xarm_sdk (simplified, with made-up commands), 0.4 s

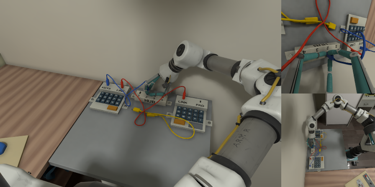R 671 -28 48, 10 52 -85, 45 73 51, 14, tips 0 -13 200, 12 -2 196, -10 12 197. Base. Camera -21 -202 673, 71 22 -67, 28 -96 -2
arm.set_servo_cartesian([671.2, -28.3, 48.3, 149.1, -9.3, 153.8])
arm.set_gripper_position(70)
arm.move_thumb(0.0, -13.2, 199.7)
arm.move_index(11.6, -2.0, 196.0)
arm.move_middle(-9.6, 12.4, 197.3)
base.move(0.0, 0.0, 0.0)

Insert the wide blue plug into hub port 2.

arm.set_servo_cartesian([671.0, -28.5, 40.7, 149.4, -9.3, 153.8])
arm.set_gripper_position(0)
arm.move_thumb(0.0, -13.1, 199.7)
arm.move_index(-1.3, 0.1, 193.0)
arm.move_middle(1.7, 3.9, 193.0)
